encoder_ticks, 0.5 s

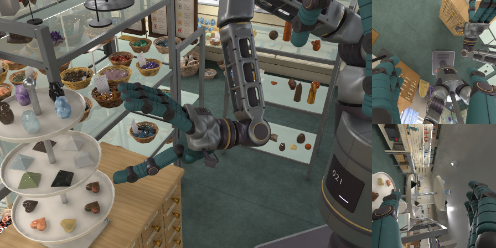R joints 6 53 21 125 -2 -97 -37, 839 -37 364, 98 2 20, -20 0 98, 202, tips 0 -119 232, 37 117 235, 0 117 235, -37 117 235. L joints -18 2 3 85 -19 99 108, 508 219 631, 0 0 -100, 0 -100 0, 202, tips 0 120 232, 37 -117 234, 0 -117 234, -37 -117 234. Torso joints 155. Camera 911 648 889, -25 -77 -58, -95 31 -1
2118,2652,2282,3468,2030,948,1624,202,0,-119,232,37,117,235,0,117,235,-37,117,235,1848,2076,2079,3018,1829,3174,3282,202,0,120,232,37,-117,234,0,-117,234,-37,-117,234,155

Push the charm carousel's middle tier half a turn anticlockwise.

2036,2725,2328,3270,2148,995,1537,202,0,-119,232,37,116,235,0,116,235,-37,116,235,1848,2076,2079,3018,1830,3174,3281,202,0,120,232,37,-117,234,0,-117,234,-37,-117,234,155
